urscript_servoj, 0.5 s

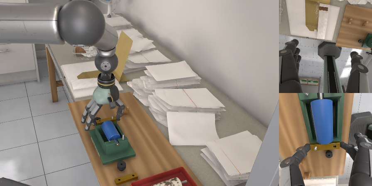R joints 101 40 -123 106 -64 1 -23, 495 -238 89, -1 -1 -100, -100 7 1, 73, tips 0 -47 145, 23 77 145, 0 43 146, -23 79 144. L joints 129 22 -123 98 -69 33 -109, 544 133 320, 0 0 -100, 0 -100 0, 126, tips 0 76 145, 23 -74 147, 0 -74 147, -23 -74 147. Torso joints 727. Base. Camera 174 -1005 726, 43 73 -53, 88 -48 6
servoj([1.7635, 0.7035, -2.1462, 1.8462, -1.1147, 0.0249, -0.3962]) # right
rq_move(108) # right
set_thumb([0.000, -0.047, 0.145]) # right
set_index([0.023, 0.077, 0.145]) # right
set_middle([0.000, 0.043, 0.146]) # right
set_ring([-0.023, 0.079, 0.144]) # right
servoj([2.2507, 0.3881, -2.1409, 1.7089, -1.2075, 0.5760, -1.8958]) # left
rq_move(0) # left
set_thumb([0.000, 0.076, 0.145]) # left
set_index([0.023, -0.074, 0.147]) # left
set_middle([0.000, -0.074, 0.147]) # left
set_ring([-0.023, -0.074, 0.147]) # left
set_torso([0.727])
set_base([0.000, 0.000, 0.0000])

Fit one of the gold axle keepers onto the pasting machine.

servoj([1.8213, 0.7384, -2.1236, 1.8863, -1.1670, 0.0618, -0.3929]) # right
rq_move(97) # right
set_thumb([0.000, -0.051, 0.145]) # right
set_index([0.023, 0.086, 0.141]) # right
set_middle([0.000, 0.046, 0.146]) # right
set_ring([-0.023, 0.086, 0.141]) # right
set_base([0.000, 0.000, -0.0001])
